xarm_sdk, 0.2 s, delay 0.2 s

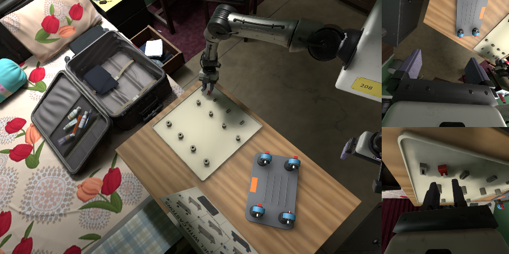R 76 -705 59, 42 7 -90, -15 99 0, 29. L 368 -18 526, 0 0 -100, 0 -100 0, 94. Base. Camera 753 -222 1299, -31 -33 -89, -48 87 -15
right.set_servo_cartesian([76.1, -704.8, 59.3, 179.8, 25.2, -171.5])
right.set_gripper_position(262)
left.set_servo_cartesian([368.5, -17.5, 525.7, -180.0, 0.0, 0.0])
left.set_gripper_position(850)
base.move(0.0, 0.0, 0.0)

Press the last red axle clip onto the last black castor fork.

right.set_servo_cartesian([76.0, -704.6, 56.9, 180.0, 25.2, -171.4])
left.set_servo_cartesian([368.2, -17.6, 525.8, -180.0, 0.0, 0.0])
base.move(0.0, 0.1, 0.0)
